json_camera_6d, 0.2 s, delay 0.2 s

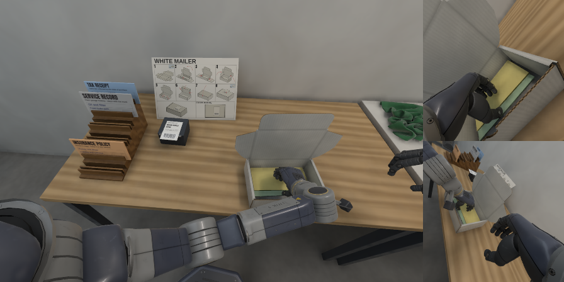R 516 102 484, -11 55 83, -63 -68 37, 42, tips 15 19 124, 21 76 125, 4 76 125, -13 76 122, -28 78 109. L 272 167 678, -14 51 85, -20 83 -53, 35, tips 15 -21 125, 21 -71 126, 4 -72 125, -13 -73 122, -27 -74 109. Base. Head 11 49. Camera 1440, 0 -66 -75
{"right": {"position": [0.516, 0.102, 0.484], "rotation": [-0.769, 0.481, -0.422, -0.630, -0.682, 0.370], "gripper": 0.042, "thumb": [0.015, 0.019, 0.124], "index": [0.021, 0.076, 0.125], "middle": [0.004, 0.076, 0.125], "ring": [-0.013, 0.076, 0.122], "little": [-0.028, 0.078, 0.109]}, "left": {"position": [0.272, 0.167, 0.678], "rotation": [0.969, 0.247, 0.014, -0.203, 0.826, -0.525], "gripper": 0.035, "thumb": [0.015, -0.021, 0.125], "index": [0.021, -0.071, 0.126], "middle": [0.004, -0.072, 0.125], "ring": [-0.013, -0.073, 0.122], "little": [-0.027, -0.074, 0.109]}, "base": [0.000, 0.000, 0.000], "head": [0.201, 0.851]}

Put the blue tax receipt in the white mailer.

{"right": {"position": [0.516, 0.102, 0.484], "rotation": [-0.769, 0.481, -0.422, -0.630, -0.683, 0.370], "gripper": 0.042, "thumb": [0.015, 0.019, 0.124], "index": [0.021, 0.076, 0.125], "middle": [0.004, 0.075, 0.125], "ring": [-0.013, 0.075, 0.122], "little": [-0.028, 0.078, 0.109]}, "left": {"position": [0.272, 0.165, 0.674], "rotation": [0.969, 0.246, 0.019, -0.200, 0.826, -0.527], "gripper": 0.034, "thumb": [0.015, -0.022, 0.125], "index": [0.022, -0.071, 0.126], "middle": [0.004, -0.072, 0.125], "ring": [-0.013, -0.073, 0.122], "little": [-0.027, -0.074, 0.109]}, "base": [0.000, 0.000, 0.000], "head": [0.199, 0.852]}
